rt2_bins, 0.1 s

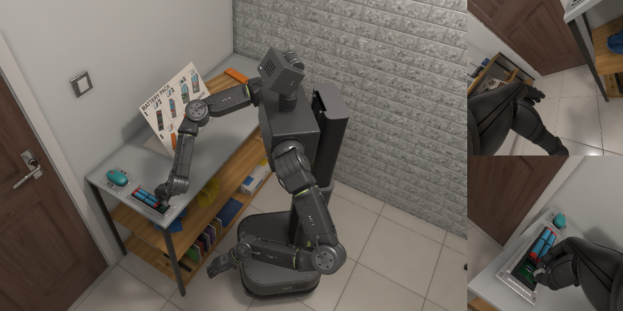R 549 37 811, -1 0 -100, 76 -65 0, 4, tips 13 31 105, 20 48 105, 5 47 106, -9 35 49, -18 34 44. L 331 331 731, 0 0 -100, -100 0 0, 81, tips 13 10 103, 18 -89 104, 3 -89 105, -11 -90 102, -24 -88 86. Base. Camera 349 996 2116, -7 -67 -74, -99 12 -1

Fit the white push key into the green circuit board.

0 128 128 128 128 128 128 255 128 128 128 128 128 128 128 128 128 128 128 128 128 128 128 128 128 128 128 128 128 0 128 128 128 128 128 128 128 128 128 128 128 128 128 128 128 128 128 128
